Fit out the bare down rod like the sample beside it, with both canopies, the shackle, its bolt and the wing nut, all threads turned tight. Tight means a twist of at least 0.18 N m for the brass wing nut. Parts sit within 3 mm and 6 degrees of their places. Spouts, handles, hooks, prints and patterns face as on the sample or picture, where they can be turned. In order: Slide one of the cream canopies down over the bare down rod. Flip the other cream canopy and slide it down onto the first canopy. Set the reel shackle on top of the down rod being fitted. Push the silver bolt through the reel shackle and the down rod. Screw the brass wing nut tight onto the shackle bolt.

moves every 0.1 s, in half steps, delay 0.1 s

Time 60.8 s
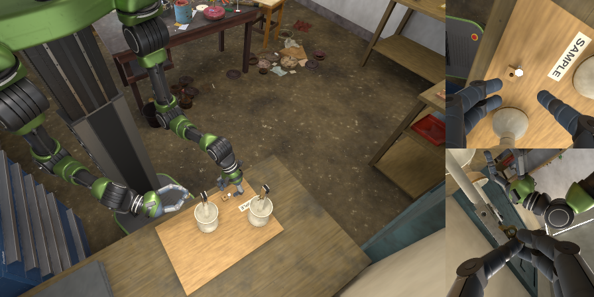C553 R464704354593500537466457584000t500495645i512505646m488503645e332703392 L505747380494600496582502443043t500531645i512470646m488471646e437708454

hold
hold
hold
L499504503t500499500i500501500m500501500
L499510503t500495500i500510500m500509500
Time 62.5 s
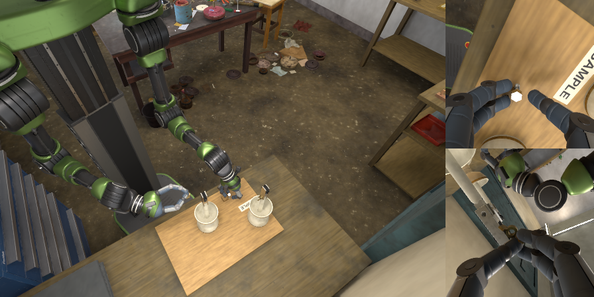C553 R464704354593500537466457584000t500495645i512505646m488503645e332703392 L505760381499600500584500445021t500520645i512482647m488481646e435709456

Li500499500
Lt500496500i500505500m500504500
Lt500495500i500506500m500505500
Lm500505500
Lt500495500i500506500m500505500
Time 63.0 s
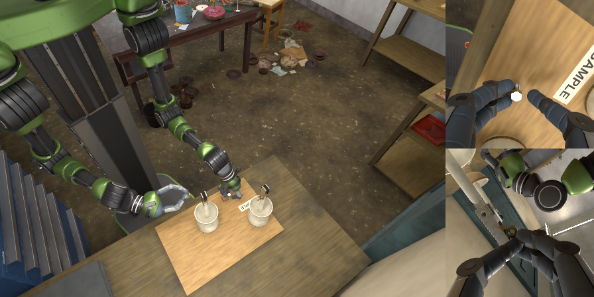C553 R464704354593500537466457584000t500495645i512505646m488503645e332703392 L505760381500600500584500445016t500517645i512485647m488484647e435709456

Lt500495500i500506500m500505500
Lt500495500i500506500m500505500
Lt500495500i500506500m500505500
Lt500495500i500506499m500505500
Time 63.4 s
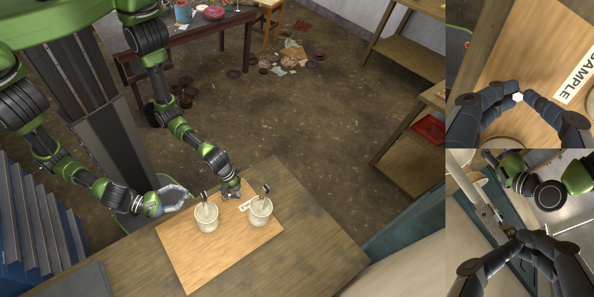C553 R464704354593500537466457584000t500495645i512505646m488503645e332703392 L505760381500600500584500445005t500512645i512491647m488489647e435709456

Lt500499499i500502499m500501499
Lt500495497i500505497m500504497
Lt500490495i500508496m500508496
Lt500488494i500510495m500510496
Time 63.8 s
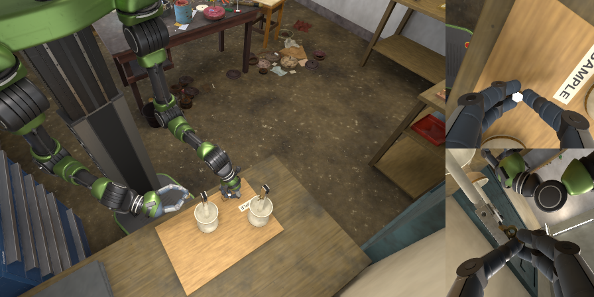C553 R464704354593500537466457584000t500495645i512505646m488503645e332703392 L505760381500600500584500445001t500510645i512493646m488491646e435709456

L499498503t500489495i500509496
L499492503
L498484501
L499470498498498505500
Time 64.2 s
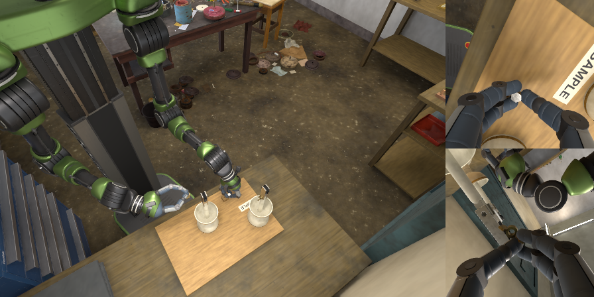C553 R464704354593500537466457584000t500495645i512505646m488503645e332703392 L505759381500600500584500445000t500509644i512494646m488491646e435709456

L498458494495498515500
L496446489492494531500
L495438481487492547500
L495436474484490561500
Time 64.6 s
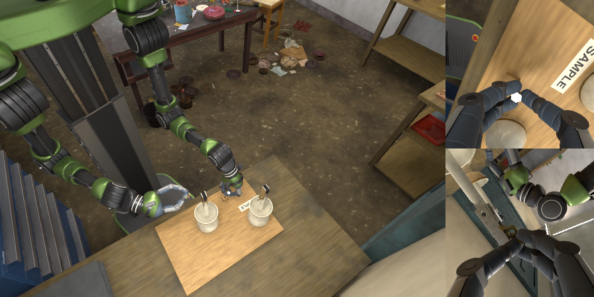C553 R464704354593500537466457584000t500495645i512505646m488503645e332703392 L505752379488599496584508447000t500509644i512494646m488491646e437708454

L494436470481488571500
L492436471478488576500
L491434469477486578500
L491434469477486578500
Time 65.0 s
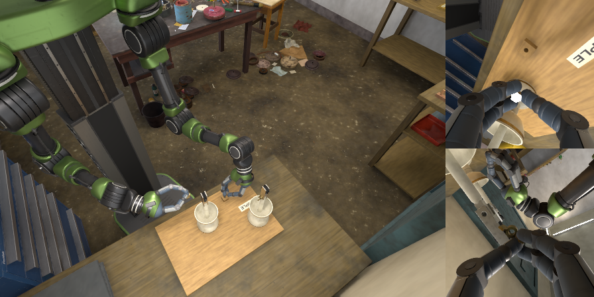C553 R464704354593500537466457584000t500495645i512505646m488503645e332703392 L503741373449584482578537450000t500509644i512494646m488491646e449706445

L491436469477486578500
L489438470477486578500
L487440471477486577500
L485442469478488574500
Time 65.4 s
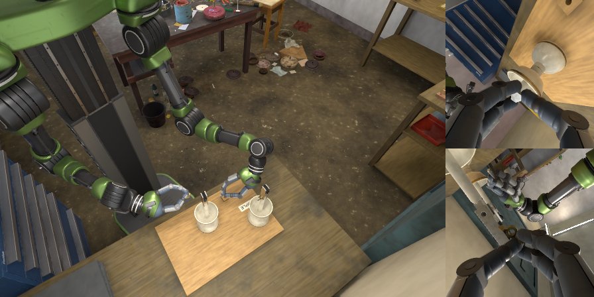C553 R464704354593500537466457584000t500495645i512505646m488503645e331702392 L500729367419547467558564449000t500509644i512494646m488491646e461702440

L483448470480488569500
L482456473484490555500
L482468479487492541500
L482480485492496524500
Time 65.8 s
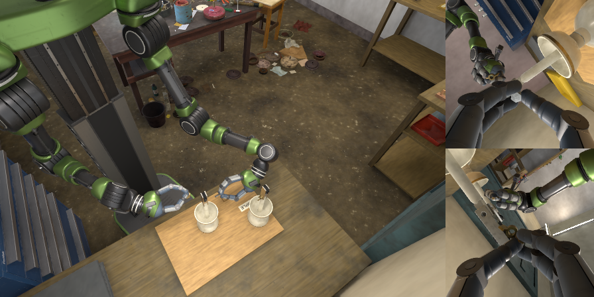C553 R464704354593500537466457584000t500495645i512505646m488503645e331702392 L497719362410509457534575444000t500509644i512494646m488491646e467700439

L484490491
L490496495499500504500
hold
hold
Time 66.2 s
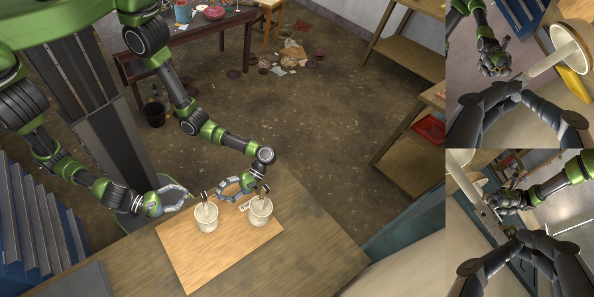C553 R464704354593500537466457584000t500495645i512505646m488503645e331702392 L495717360410500456528577442000t500509644i512494646m488491646e466700439

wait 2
L496498499498500501500
L492500496499500503500
L491500493499502504500
L490500491498502505500
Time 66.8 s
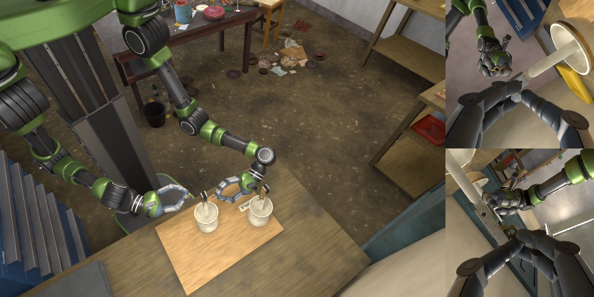C553 R464704354593500537466457584000t500495645i512505646m488503645e331702392 L495718359410499456527577442000t500509644i512494646m488491646e466700438

L490500491497502503500t500491496m500510495
L488500491497502503500
L489500493498502505500
L489500493
